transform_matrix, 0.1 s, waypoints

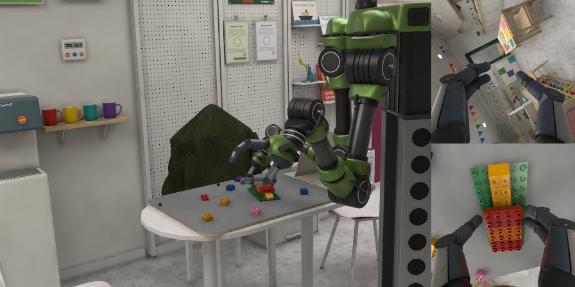R 379 -409 788, -1 -2 -100, -97 -24 2, 73, tips 0 -45 146, 12 44 146, -12 44 146. L 491 550 1113, 91 28 -29, -39 38 -84, 43, tips 0 30 145, 12 -29 146, -12 -29 146. Base. Camera 512 1730 1422, 3 -98 -20, -100 -2 -4
right matrix: 0.238 -0.971 -0.011 0.379 -0.971 -0.238 -0.020 -0.409 0.017 0.016 -1.000 0.788; gripper: 0.073; thumb: 0.000 -0.045 0.146; index: 0.012 0.044 0.146; middle: -0.012 0.044 0.146
left matrix: 0.124 -0.386 0.914 0.491 -0.881 0.382 0.281 0.550 -0.457 -0.840 -0.293 1.113; gripper: 0.043; thumb: 0.000 0.030 0.145; index: 0.012 -0.029 0.146; middle: -0.012 -0.029 0.146
base: 0.000 0.000 0.000

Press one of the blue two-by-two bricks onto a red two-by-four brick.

right matrix: 0.239 -0.971 -0.009 0.389 -0.971 -0.238 -0.018 -0.409 0.015 0.013 -1.000 0.808; index: 0.012 0.045 0.146
left matrix: 0.121 -0.396 0.910 0.491 -0.880 0.382 0.283 0.551 -0.460 -0.835 -0.302 1.112; thumb: 0.000 0.030 0.146; index: 0.012 -0.030 0.146; middle: -0.012 -0.030 0.146
